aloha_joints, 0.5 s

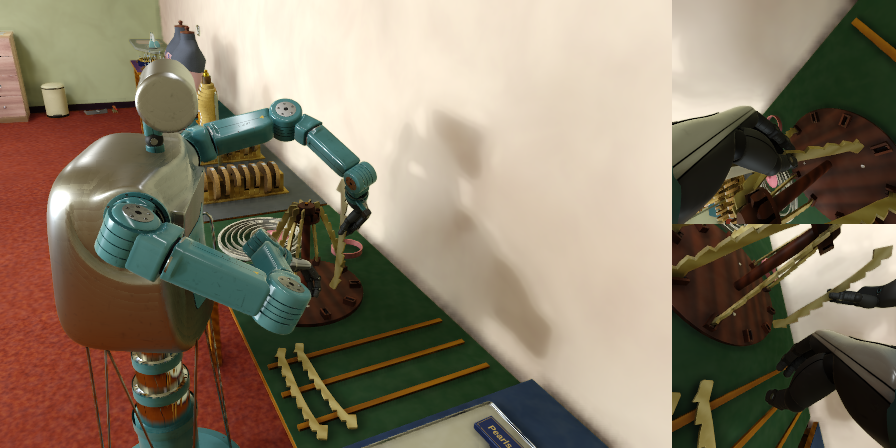R joints 70 9 -100 112 -163 81 -129, 391 64 175, 32 -20 -92, 61 79 4, 32, tips 15 23 125, 21 70 125, 4 70 125. L joints 112 25 -126 81 91 -89 82, 505 266 270, -53 14 -84, -67 -67 32, 3, tips 15 -38 125, 21 -57 126, 4 -56 126. Torso joints 339. Base. Camera 341 -1077 950, 9 89 -44, 100 -8 4
[1.952, 0.441, -2.193, 1.406, 1.586, -1.555, 1.429, 0.03, 0.015, -0.038, 0.125, 0.021, -0.057, 0.126, 0.004, -0.056, 0.126, 1.222, 0.162, -1.740, 1.961, -2.844, 1.413, -2.249, 0.33, 0.015, 0.023, 0.125, 0.021, 0.070, 0.125, 0.004, 0.070, 0.125, 0.339, 0.000, 0.000, 0.000]

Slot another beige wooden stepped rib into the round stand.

[1.917, 0.489, -2.191, 1.384, 1.525, -1.633, 1.737, 0.00, 0.015, -0.043, 0.123, 0.021, -0.054, 0.125, 0.004, -0.054, 0.125, 1.204, 0.255, -1.791, 1.970, -2.863, 1.361, -2.002, 0.33, 0.015, 0.023, 0.125, 0.021, 0.069, 0.125, 0.004, 0.070, 0.125, 0.340, 0.000, 0.000, 0.000]
